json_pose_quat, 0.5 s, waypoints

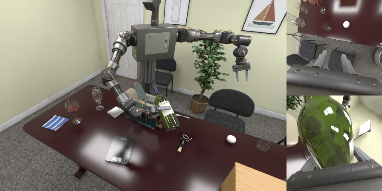R 614 -119 1071, 9 99 -10, 48 4 88, 98. L 579 531 1188, 44 8 -90, -67 -63 -39, 46. Base. Camera 1271 -514 1722, -77 27 -57, 32 95 2
{"right": {"position": [0.614, -0.119, 1.071], "rotation": [0.135, -0.213, -0.710, -0.658], "gripper": 0.098}, "left": {"position": [0.579, 0.531, 1.188], "rotation": [0.134, -0.883, 0.410, -0.186], "gripper": 0.046}, "base": [0.000, 0.000, 0.000]}

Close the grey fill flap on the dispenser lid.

{"right": {"position": [0.618, -0.118, 1.127], "rotation": [0.189, -0.266, -0.700, -0.635], "gripper": 0.088}, "left": {"position": [0.578, 0.532, 1.189]}}
